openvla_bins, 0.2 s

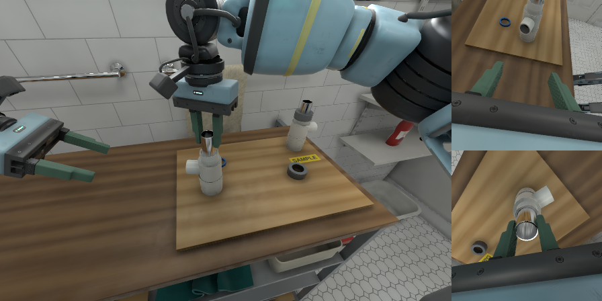R -37 -25 359, 0 79 61, -93 -22 28, 31. L -259 20 330, 80 34 49, 21 60 -77, 73. Base. Camera 371, 0 -79 -61

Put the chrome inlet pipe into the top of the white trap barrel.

128 130 130 128 128 128 1 128 128 128 128 128 128 169 128 128 128
